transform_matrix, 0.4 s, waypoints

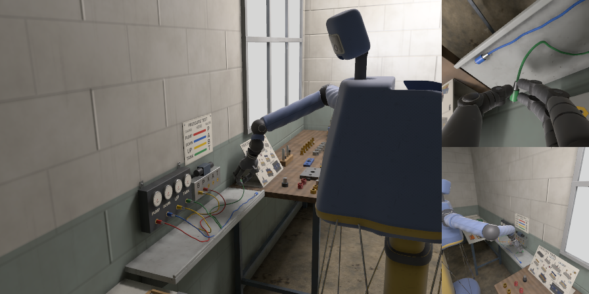R 731 -560 105, 43 -21 -88, 57 81 8, 7, tips 0 -16 175, 15 13 177, -15 14 177. Base. Camera -98 1441 841, 42 -88 -24, -91 -42 -4
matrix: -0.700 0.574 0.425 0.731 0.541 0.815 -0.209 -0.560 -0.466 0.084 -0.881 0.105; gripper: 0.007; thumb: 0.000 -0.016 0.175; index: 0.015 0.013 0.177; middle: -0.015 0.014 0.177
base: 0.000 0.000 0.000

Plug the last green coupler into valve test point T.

matrix: -0.934 0.223 0.279 0.745 0.202 0.974 -0.100 -0.512 -0.294 -0.037 -0.955 0.124; gripper: 0.000; thumb: 0.000 0.016 0.158; index: 0.015 -0.010 0.165; middle: -0.015 -0.011 0.166
